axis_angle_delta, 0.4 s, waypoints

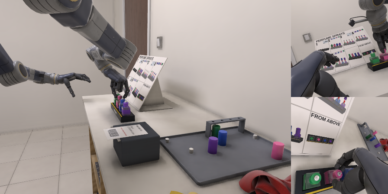R 556 -85 921, 0 0 -100, 14 -99 0, 24, tips 15 27 124, 24 66 125, 7 67 125, -10 43 56, -22 41 51. L 604 199 929, 16 -73 -66, -57 48 -66, 96, tips 15 12 123, 21 -106 124, 4 -106 125, -13 -107 122, -28 -104 102. Base. Camera -263 -584 1149, 89 39 -24, 41 -91 1

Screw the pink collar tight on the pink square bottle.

right position: 0.0 0.0 0.1; rotation: 0.00 0.01 1.00 22.5; gripper: 2.7; thumb: 0.0 -0.2 0.1; index: 0.0 0.2 0.0; middle: 0.0 0.1 0.0; ring: 0.0 -0.4 0.7; little: 0.0 -0.1 0.4
left position: 0.0 0.0 0.0; rotation: 1.00 0.06 0.02 0.1
base: 0.0 0.0 0.0
